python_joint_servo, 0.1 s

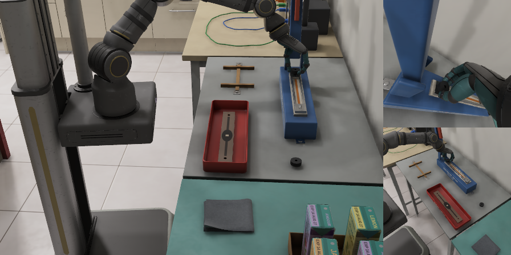R joints -39 41 -46 77 7 41 37, 625 32 85, 0 -1 -100, 85 -53 1, 20, tips 9 24 104, 18 56 105, 4 56 105. Torso joints 449. Base. Camera 307 -1333 729, -1 85 -52, 100 -1 -4
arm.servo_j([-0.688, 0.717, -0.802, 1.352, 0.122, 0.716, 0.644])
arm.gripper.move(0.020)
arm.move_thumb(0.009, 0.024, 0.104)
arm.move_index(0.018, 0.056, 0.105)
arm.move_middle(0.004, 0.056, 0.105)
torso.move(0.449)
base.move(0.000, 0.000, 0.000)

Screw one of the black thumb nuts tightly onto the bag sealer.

arm.servo_j([-0.549, 0.618, -0.629, 1.412, 0.175, 0.607, 0.314])
arm.gripper.move(0.022)
arm.move_thumb(0.009, 0.022, 0.104)
arm.move_index(0.018, 0.058, 0.105)
arm.move_middle(0.004, 0.057, 0.105)
